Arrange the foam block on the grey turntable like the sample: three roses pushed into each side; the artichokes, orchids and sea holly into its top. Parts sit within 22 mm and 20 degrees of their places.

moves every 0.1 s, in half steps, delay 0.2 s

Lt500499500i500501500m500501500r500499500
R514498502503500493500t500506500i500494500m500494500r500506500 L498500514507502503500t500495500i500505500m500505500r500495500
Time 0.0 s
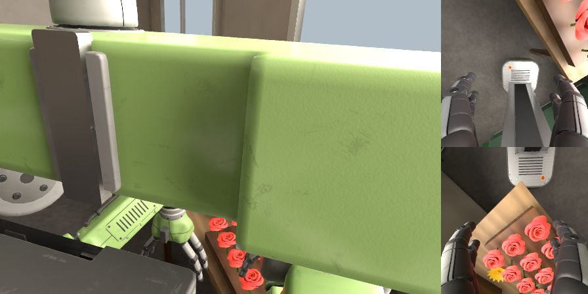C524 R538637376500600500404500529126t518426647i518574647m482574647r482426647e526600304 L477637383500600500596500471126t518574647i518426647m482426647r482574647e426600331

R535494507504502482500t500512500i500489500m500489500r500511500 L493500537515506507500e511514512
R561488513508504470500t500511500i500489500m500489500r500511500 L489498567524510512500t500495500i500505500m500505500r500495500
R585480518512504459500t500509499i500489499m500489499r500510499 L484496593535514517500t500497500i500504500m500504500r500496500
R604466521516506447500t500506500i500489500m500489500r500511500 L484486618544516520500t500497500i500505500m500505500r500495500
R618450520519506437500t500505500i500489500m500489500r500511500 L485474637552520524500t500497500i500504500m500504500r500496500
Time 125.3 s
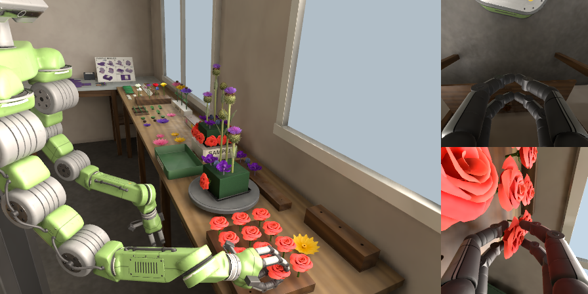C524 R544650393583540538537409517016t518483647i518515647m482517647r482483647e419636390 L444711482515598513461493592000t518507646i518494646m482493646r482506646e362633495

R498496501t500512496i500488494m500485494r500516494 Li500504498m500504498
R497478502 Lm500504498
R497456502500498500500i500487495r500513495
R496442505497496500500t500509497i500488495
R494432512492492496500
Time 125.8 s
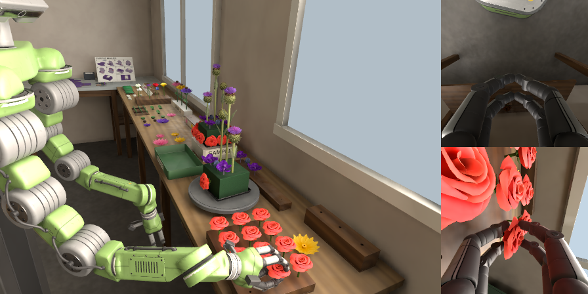C524 R544647393583541538537409517012t519485646i518514646m482515646r482486646e419636390 L444711482515598513461493592000t518507646i518494646m482494646r482507646e362633495

R487428534481480487500
R478422555469468478500
R470418571460460475500
R463414581454456474500
R456412586451452476500
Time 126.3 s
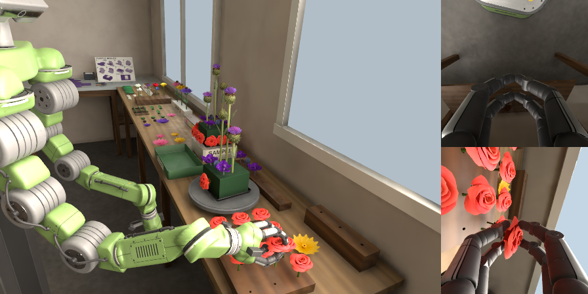C524 R541629401580539546522410538011t519487646i518513646m482514646r482486646e422633391 L444711482515598513461493592000t518507646i518494646m482494646r482507646e362633495

R449416589449452480500
R438424592447454484500
R431432595446456487500
R423438598445458493500
R418448599443462497500t498507497i501488495m501490496
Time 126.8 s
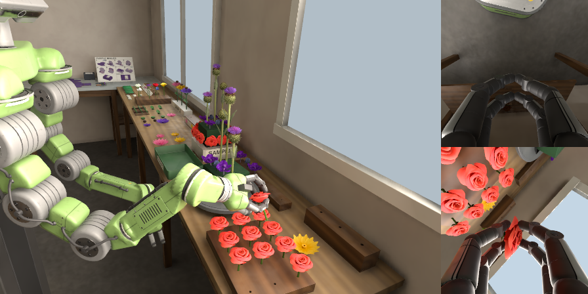C524 R528608425566550556482438576010t520487646i518513646m482513646r482487646e428625397 L444711482515598513461493592000t518507646i518494646m482494646r482507646e362633495

R413458598443464500500 Lm500503499
R408470599444466501500
R407486600444466501500
R407504600444462501500 Li500503499
R413524598446456500500
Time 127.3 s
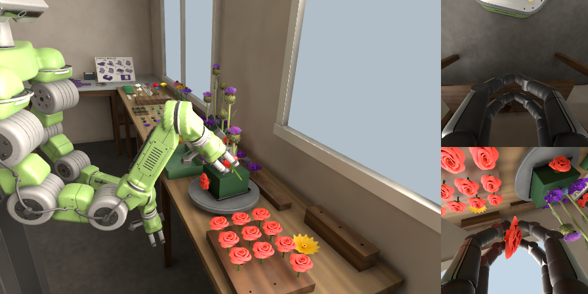C524 R505598451551574543453482586010t519487646i518513646m482513645r482487646e428612415 L444711482515598513461493592000t518507646i518494646m482494646r482506646e362633495

R420542598448452496500
R428560594452448495500 Lm500503498
R434574590455446496500
R441586582459444495500
R448590578464442494500
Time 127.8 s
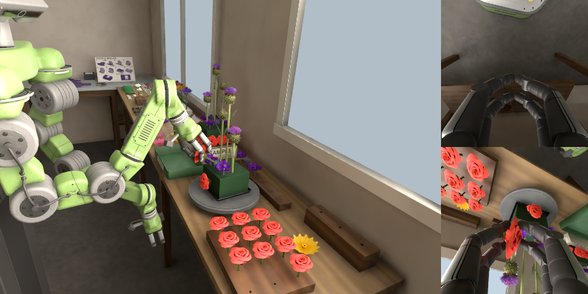C524 R482611478539590520418524552010t519487646i518513646m482513645r482487646e417611432 L444711483515598513461493592000t518507646i518494646m482493646r482506646e362633495

R454596573466442495500
R459596569469444495500
R466590559475448496500
R474578546480456497500i501488495m501490496r501510495
R480564534486466498500i501488495m501490496r501510495
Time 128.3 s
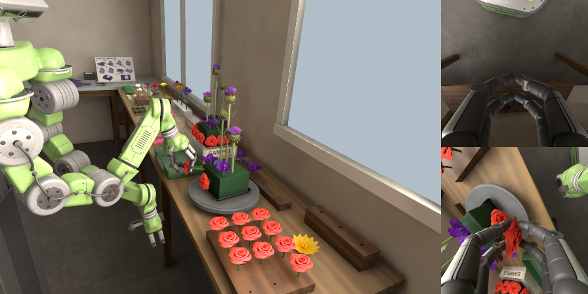C524 R471634496536593511407536500010t519487646i518513646m482513645r482488646e411625442 L444711483515598513461494592000t518507646i518494646m482493645r482506646e362633495

R483550525490474497500i501488496m501490497r501510496
R489528513494484499500i501488495m501490496r501510496
R495508504i501488495m501490496r501510496
Ri501488495m501490496r501510496
Ri501488495m501490497r501510496
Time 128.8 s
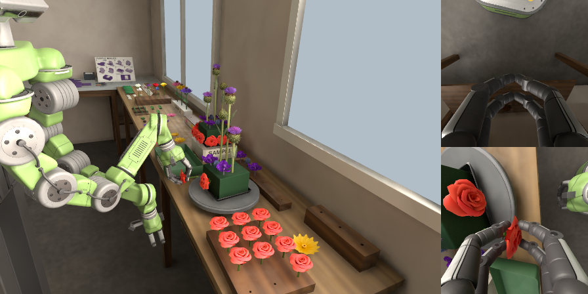C524 R467648504535593510410536474009t519487646i518513646m482513645r482488645e409629443 L443711483515598513461494592000t518507646i518494646m482493645r482506646e362633495

Ri501488495m501490497r501510496e490472483
Ri501488495m501490497r501510496e488472484
Ri501488495m502490496r501510496
Ri502488495m502490496r502510496
R499500496i502488495m502490496r502510496
Ri502488494m502490496r502510496e489472481 Lm500504499
Ri502488494m502490496r502510496
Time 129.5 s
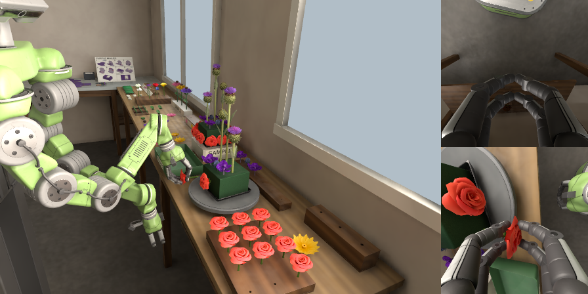C524 R467648504534593510410536474009t519487646i518513646m482513646r482488645e409630443 L444711483515598513461494592000t518507646i518494646m482493645r482506646e362633495

R498498497i502488495m502490497r502510497
Ri502488495m502491496r502510496
Ri502488495m502491496r502510496
R503498498500498503500i502488495m502490496r502510496 Li500504498
R512496499497498507500i502488495m502491497r502510496
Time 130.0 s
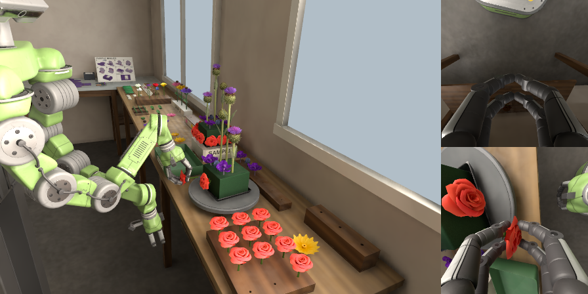C524 R467648503534593510410536474009t519487646i518512645m482513646r482488646e409630443 L444711483515598513461494592000t518507646i518494646m482493646r482506646e362633495

R518494501497498510500i502488495m502491497r502510496
R526496506i502488495m502491497r502510496
R529498506i502488495m502490496r502510496
R527498507i502488495m502490496r502510496
R522498506i502488495m502490496r502510496
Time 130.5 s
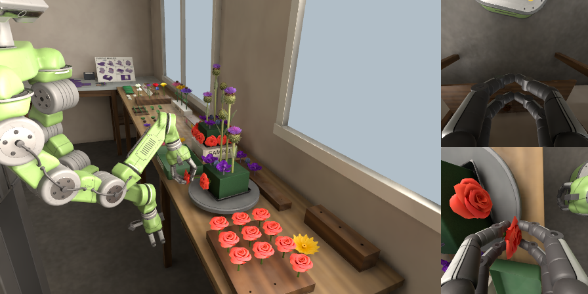C524 R473648505529595509409531472009t519487646i518512645m482513646r482488646e414626445 L444711483515598513461494592000t518507646i518494646m482493646r482506646e362633495

R517496503i502488495m502490496r502509496
R510496500i502487495m502490497r502509497
R504498499i502487495m502490497r502509497
Ri502487495m502490497r502509497
Ri502487495m502489496r502509496
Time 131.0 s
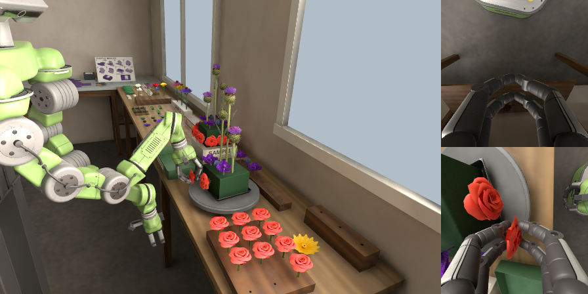C524 R477648506529595509409530472009t519487645i518513646m482514646r482488646e416624447 L444711483515598513461494592000t518507646i518494646m482493646r482506646e362633495

Ri502487495m502489496r502509496
Rt499503499i501494498m501495498r501505498
R499498498503502498500t500501500i500500501m500500501r500501500
R499498498507504493500t500499500i500501500m500501500r500499500
R498498497514502485500t500498500i500501500m500501500r500498500
R495494494522502476500t500498500i500501499m500501499r500497500 Li500503499
R494488492529504469500t500497500i500502499m500502499r500497500
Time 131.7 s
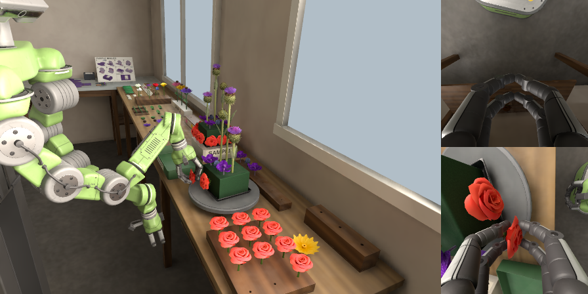C524 R477647506533594512410535475013t519486646i518515647m482516647r482487646e414627444 L444711483515598513461494592000t518507646i518494646m482493646r482506646e362633495

R493484490535506463500t500491500i500509499m500508499r500490500
R493480487538508460500t500486500i500515499m500514499r500486500
R493482487529506469500i500515499m500514499r500487500
R495490494514502482500i500508500m500511499
Ri500501501m500503501
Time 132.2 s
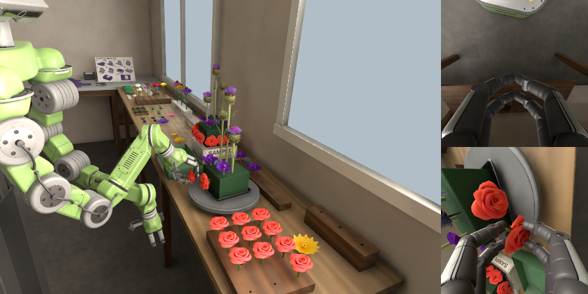C524 R476643504560573534425565493036t519475646i518526646m482527646r482476646e401641430 L443711483515598513461494592000t518507646i518494646m482493646r482506646e362633495

Rt500499501m500498501
Rm500496501
Rm500496500
Rm500496500
R503498498509504491500 Lr500497499
